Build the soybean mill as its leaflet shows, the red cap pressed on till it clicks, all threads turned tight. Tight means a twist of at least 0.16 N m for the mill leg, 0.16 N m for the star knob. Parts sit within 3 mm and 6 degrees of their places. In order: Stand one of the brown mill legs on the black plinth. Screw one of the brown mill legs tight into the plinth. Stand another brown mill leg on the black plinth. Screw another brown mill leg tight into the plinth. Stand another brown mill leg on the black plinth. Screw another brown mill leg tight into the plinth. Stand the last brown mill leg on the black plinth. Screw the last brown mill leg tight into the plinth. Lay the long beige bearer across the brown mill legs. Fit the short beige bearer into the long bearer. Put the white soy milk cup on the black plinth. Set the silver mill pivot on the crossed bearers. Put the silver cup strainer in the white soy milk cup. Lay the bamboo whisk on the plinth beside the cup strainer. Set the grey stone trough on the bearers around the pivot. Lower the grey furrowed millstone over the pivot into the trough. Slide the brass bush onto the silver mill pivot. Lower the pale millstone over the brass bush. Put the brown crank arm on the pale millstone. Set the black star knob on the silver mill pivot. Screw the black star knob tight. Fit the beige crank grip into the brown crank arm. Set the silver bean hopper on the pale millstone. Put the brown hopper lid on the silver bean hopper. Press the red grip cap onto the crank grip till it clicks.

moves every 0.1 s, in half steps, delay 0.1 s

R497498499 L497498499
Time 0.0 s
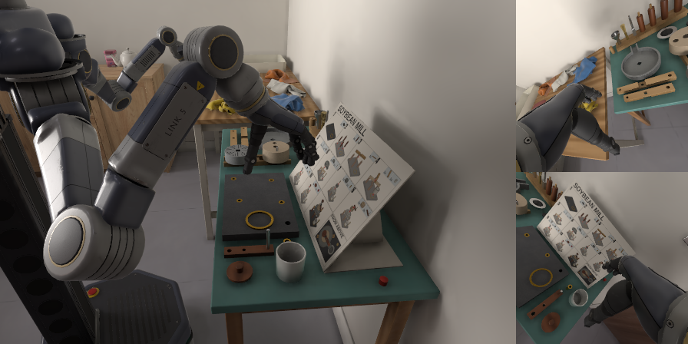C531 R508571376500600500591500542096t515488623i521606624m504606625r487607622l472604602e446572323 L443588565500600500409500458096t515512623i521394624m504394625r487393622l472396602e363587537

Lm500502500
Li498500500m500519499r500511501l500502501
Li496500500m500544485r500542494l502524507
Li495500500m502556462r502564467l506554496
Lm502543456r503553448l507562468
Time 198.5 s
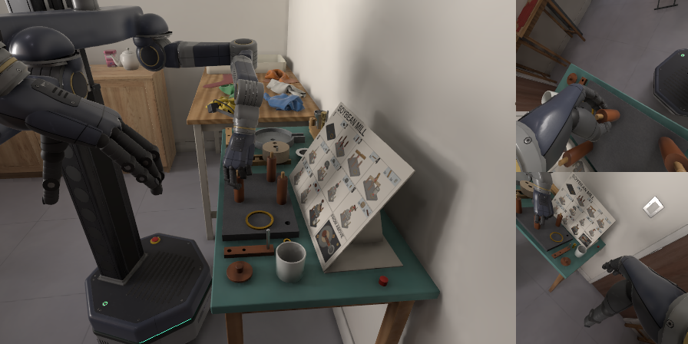C531 R452552328500600500594500534096t515488623i521606624m504606625r487607622l472604602e381550349 L486615434513596524545473585024t515472624i523433625m505433626r490459556l478459551e487548519

L498500505502610499500
L499500507501610497500e488504442
L499500507501608497500
L501500506501608497500e484492444
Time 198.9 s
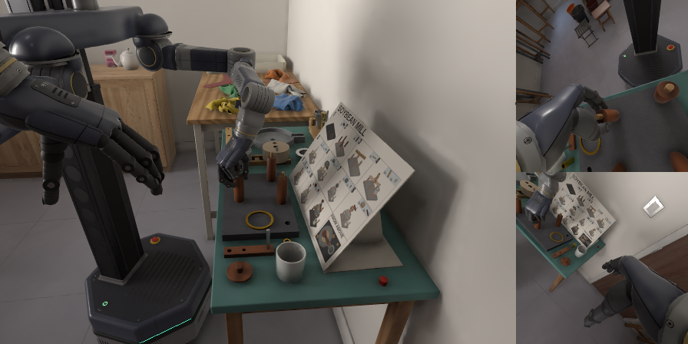C531 R452552328500600500594500534096t515488623i521606624m504606625r487607622l472604602e381550349 L485615434526596506593474525023t515472624i523434625m505433626r490457556l478458551e485552508

L501498506501610497500
L502498505501610497500e484484454
L502500504499608498500
L502498504499582498500
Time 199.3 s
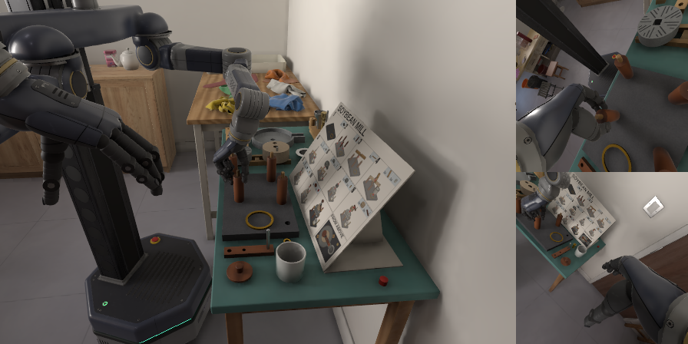C531 R452553328500600500594500534096t515488623i521606624m504606625r487607622l472604602e381550349 L486615434522596485581474448023t515472624i523434625m505433626r490457556l478458551e482550498

L501498502499540498500t502462482m501521490
Le498494495
hold
hold
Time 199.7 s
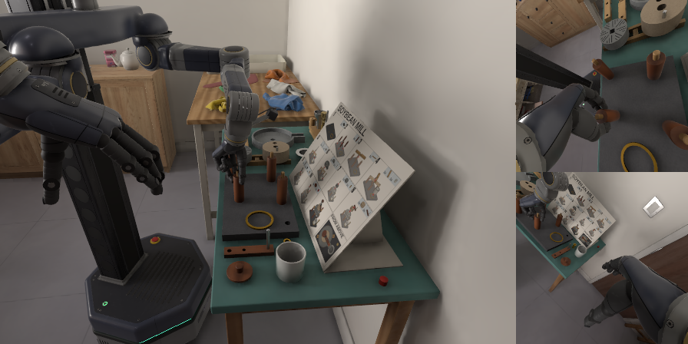C531 R452552328500600500594500534096t515488623i521606624m504606625r487607622l472604602e381550349 L486616434515597478556474421023t513472624i524434625m507432626r490457556l478458551e481549495

L498498501497498497500t502480493i498510497m499512495
L498498501497492497500t502500500i500499500m499500500
L498498501499474498500t502502500i500498500m499499500
L497498499499452498500t502503500i500497500m500497500e502502505
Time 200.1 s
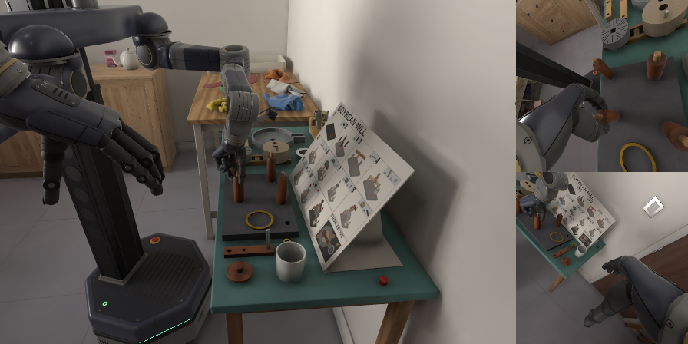C531 R452552328500600500594500534096t515488623i521606624m504606625r487607622l472604602e381550349 L486616434516596479558473423025t511472624i524434625m507432625r490457556l478458551e481548495

L496500500499422498500t501503500i499497500m500496500
L497500499497398499500t501503500i499497500m500496500e512514532
L497498499497390499500t500503500i499497500m500498500
L498498501500388500500m500501500e514510546
